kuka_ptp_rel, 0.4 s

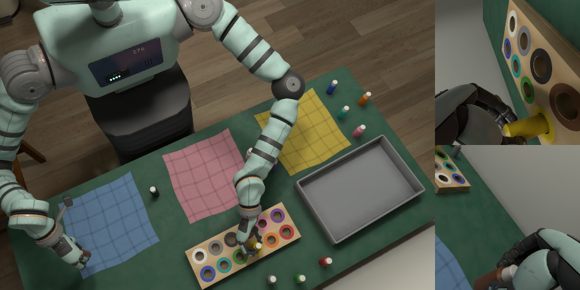R joints 17 46 3 122 78 -106 51, 457 -319 158, 0 0 -100, 99 17 0, 17, tips 13 22 105, 18 52 105, 4 53 106. L joints 68 42 -78 83 30 -40 22, 643 116 75, 64 29 -71, -43 90 -1, 18, tips 13 -23 104, 18 -53 105, 3 -54 105. Torso joints 256. Base. Camera 682 -45 1152, -32 17 -93, 45 89 1

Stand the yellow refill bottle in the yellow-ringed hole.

R: GRIP(2.2)
L: PTP_REL {A1 -1.88, A2 -1.73, A3 0.42, A4 -2.41, A5 -2.80, A6 1.46, A7 0.11}
L: GRIP(3.8)
